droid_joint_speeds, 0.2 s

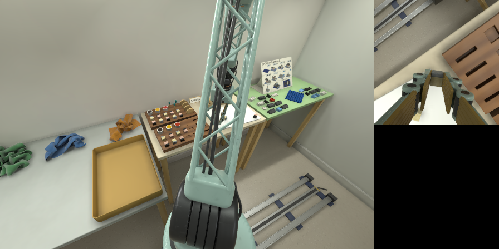R joints 79 34 120 -2 24 6, 143 -641 95, -1 -2 -100, 99 11 -1, 25. Torso joints 102. Base. Camera 14 134 738, 31 -68 -67, -91 -41 0

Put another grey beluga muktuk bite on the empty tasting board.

[-0.33, -0.13, 0.37, 0.05, -0.24, -0.72, 0.86, 0.000, 0.000, 0.000, 0.00]
